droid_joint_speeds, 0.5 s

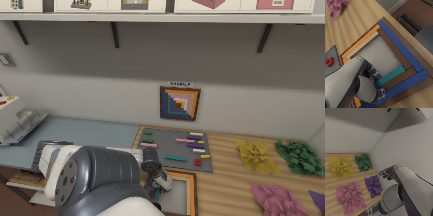R joints 105 10 -74 81 -113 97 -114, 595 34 522, 0 0 -100, 100 0 0, 96, tips 15 -12 123, 21 106 124, 4 106 125, -13 107 122, -28 104 102. L joints -45 52 7 126 47 -60 -17, 235 351 34, -28 22 -93, -73 59 36, 13, tips 15 -27 124, 15 -67 125, 7 -43 74, -10 -40 66, -21 -39 60. Torso joints 791. Base. Camera 96 75 739, 42 70 -58, 86 -52 0

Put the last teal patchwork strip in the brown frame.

[0.00, 0.00, 0.00, 0.00, 0.00, 0.00, 0.00, 0.00, 0.000, 0.000, 0.000, 0.000, 0.000, 0.000, 0.000, 0.000, 0.000, 0.000, 0.000, 0.000, 0.000, 0.000, 0.000, 0.06, 0.01, -0.03, 0.03, -0.01, -0.06, 0.05, 0.87, 0.000, 0.000, 0.000, 0.000, 0.000, 0.000, 0.000, 0.000, 0.000, 0.000, 0.000, 0.000, 0.000, 0.000, 0.000, 0.000, 0.000, 0.000, 0.000]
